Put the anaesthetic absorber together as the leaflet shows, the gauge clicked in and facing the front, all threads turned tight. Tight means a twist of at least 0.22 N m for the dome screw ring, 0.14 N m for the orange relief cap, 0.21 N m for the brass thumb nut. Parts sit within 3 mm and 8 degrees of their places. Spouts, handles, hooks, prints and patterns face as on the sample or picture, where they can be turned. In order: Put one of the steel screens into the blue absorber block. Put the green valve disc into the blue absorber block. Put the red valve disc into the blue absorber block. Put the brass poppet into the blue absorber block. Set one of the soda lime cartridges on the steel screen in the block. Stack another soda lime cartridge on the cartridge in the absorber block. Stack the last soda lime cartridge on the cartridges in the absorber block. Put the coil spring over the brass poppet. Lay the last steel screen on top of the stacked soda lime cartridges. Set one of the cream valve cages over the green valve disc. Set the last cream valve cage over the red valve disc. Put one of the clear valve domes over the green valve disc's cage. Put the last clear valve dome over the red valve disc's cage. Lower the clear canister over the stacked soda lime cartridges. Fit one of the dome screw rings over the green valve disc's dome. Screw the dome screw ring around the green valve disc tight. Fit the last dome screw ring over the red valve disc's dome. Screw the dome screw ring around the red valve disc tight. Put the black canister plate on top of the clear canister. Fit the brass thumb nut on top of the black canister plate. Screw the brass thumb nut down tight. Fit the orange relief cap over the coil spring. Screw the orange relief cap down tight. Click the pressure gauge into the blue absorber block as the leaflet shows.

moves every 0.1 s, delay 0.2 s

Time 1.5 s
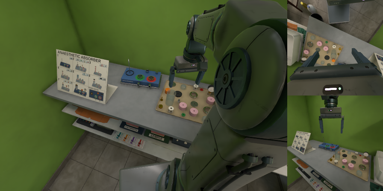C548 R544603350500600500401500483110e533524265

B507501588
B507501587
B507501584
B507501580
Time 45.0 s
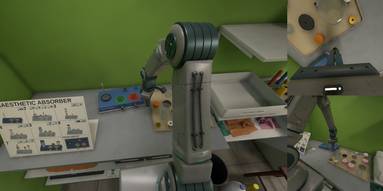C548 R504664374500600500463500407005e526542317

R474491526500520500500
R474492526500520500500
R473492526500520500500
R473492526500520500500
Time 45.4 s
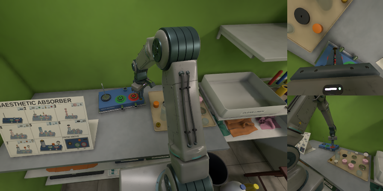C548 R493660385500600499438500422005e518546321

R473493526501520500500
R473494526501520500500
R473495526500520500500
R473497527500519501500
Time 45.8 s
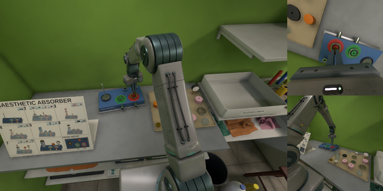C548 R482657395500600500418500442005e510552326

R473502527500518501500
R476508523500515500500
R483515516500509500500
R491514509
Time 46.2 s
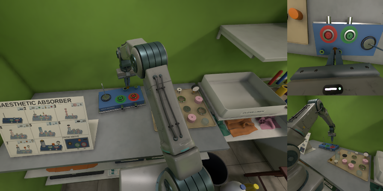C548 R470656406500600500406500467005e502562332

R498508503
hold
hold
R500499500
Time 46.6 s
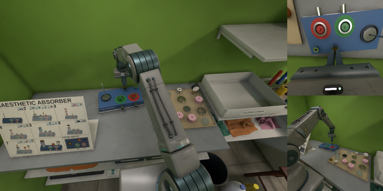C548 R466661410500600500403500475005e499569335

R500500500
R500502500
R500504500
R500505500
R500505500
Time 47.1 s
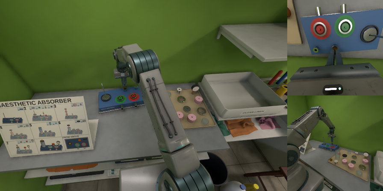C548 R466661410500600500403500474005e499569336

R500504500
R500503500
R500502500
R500503500
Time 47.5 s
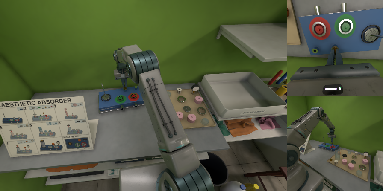C548 R466663410500600500403500474005e499570336

R500504500
R501506500
R501506500
R500506500
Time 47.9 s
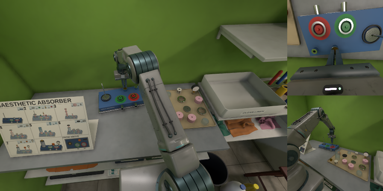C548 R466665410500600500403500474005e498571336

R500505500
R500505500
R500503500
hold
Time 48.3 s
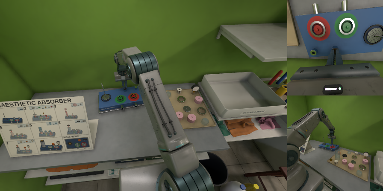C548 R466667410500600500403500474005e498572337

hold
R500501500500500500540
R500501500500500500540
R500500500500500500540
R500499500500500500517
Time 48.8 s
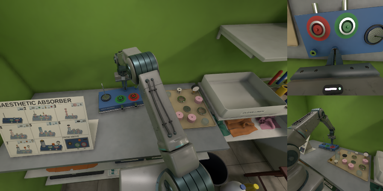C548 R466668410500600500403500474016e498572337

hold
hold
R501495500
R502486499
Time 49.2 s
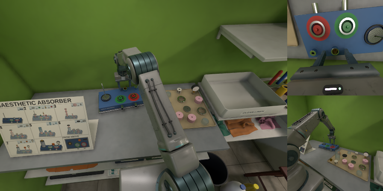C548 R466668410500600500403500474062e498572337

R510478494501499500500
R523476487503497500500
R537479480505495501500
R545484476506492502500
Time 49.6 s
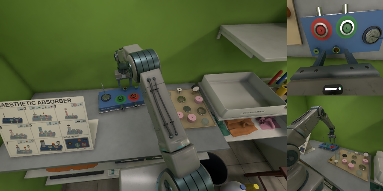C548 R468662409500600501404500473062e499569335

R549488474508489503500
R550491473508488503500
R550492473508489503500
R549494473508489504500
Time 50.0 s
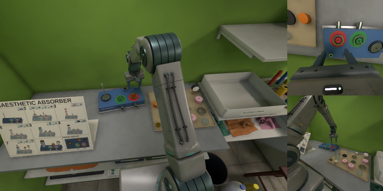C548 R487656400495599510408500462062e511551325

R549495473508489504500
R550495472508489504500
R550495472507489504500
R549495473507488505500
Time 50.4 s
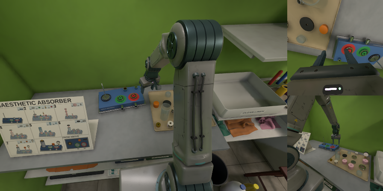C548 R507653389487597520415500448062e527539313

R548496473507488505500
R548497473507489505500
R548499473506489506500
R549500473506489506500e539500476
